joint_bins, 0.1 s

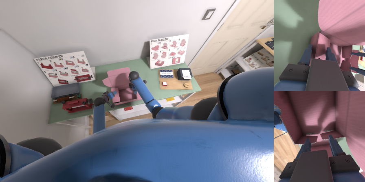R joints -19 10 92 0 -101 -73, 475 -79 882, 0 0 -100, 100 4 0, 61. L joints -3 -12 103 22 -54 7, 488 124 870, 59 -34 -74, 3 -90 44, 46. Torso joints 764. Base. Camera 89 -13 1668, 42 -10 -90, -22 -97 0

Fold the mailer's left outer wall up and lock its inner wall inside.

128 128 127 128 128 128 157 128 128 128 128 128 128 125 128 128 128 128
